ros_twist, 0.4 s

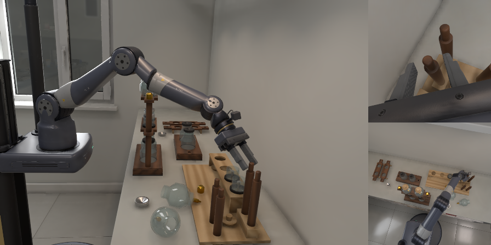R 749 -342 1038, 47 -60 -65, -78 -63 1, 44. Base. Camera 447 -1131 1399, 11 95 -28, 99 -10 5

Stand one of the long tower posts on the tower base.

twist: {linear: {x: 0.011, y: -0.012, z: -0.013}, angular: {x: 0.00, y: 0.01, z: 0.00}}
gripper: {position: 0.009}
cmd_vel: {linear: {x: 0.000, y: 0.000}, angular: {z: 0.000}}
